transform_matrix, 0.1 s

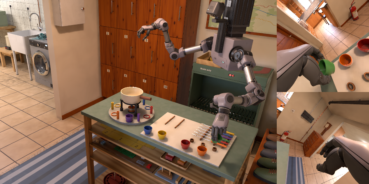R 644 -405 500, 46 -2 -89, 89 9 45, 30, tips 15 25 125, 22 69 125, 5 70 125, -11 40 66, -27 38 59. L 476 686 149, -9 10 -99, -75 -66 0, 50, tips 14 -14 124, 23 -79 125, 5 -79 125, -12 -43 55, -28 -40 50. Base. Camera 1224 1685 931, -24 -88 -41, -97 25 3
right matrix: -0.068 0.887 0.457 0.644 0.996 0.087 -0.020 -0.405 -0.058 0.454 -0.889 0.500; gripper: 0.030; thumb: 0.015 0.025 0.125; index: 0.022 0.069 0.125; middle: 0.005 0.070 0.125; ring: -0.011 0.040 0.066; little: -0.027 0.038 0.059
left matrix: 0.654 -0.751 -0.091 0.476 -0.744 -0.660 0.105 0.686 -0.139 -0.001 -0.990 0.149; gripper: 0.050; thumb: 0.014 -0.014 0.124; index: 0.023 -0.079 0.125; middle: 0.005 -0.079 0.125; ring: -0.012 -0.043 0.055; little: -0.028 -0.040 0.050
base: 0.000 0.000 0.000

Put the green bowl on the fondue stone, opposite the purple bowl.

right matrix: -0.069 0.887 0.457 0.644 0.996 0.087 -0.020 -0.406 -0.058 0.453 -0.889 0.500; ring: -0.012 0.041 0.066
left gripper: 0.036; thumb: 0.016 -0.031 0.122; index: 0.022 -0.070 0.124; middle: 0.005 -0.069 0.123; ring: -0.012 -0.042 0.056; little: -0.027 -0.040 0.051
base: 0.032 -0.037 0.001
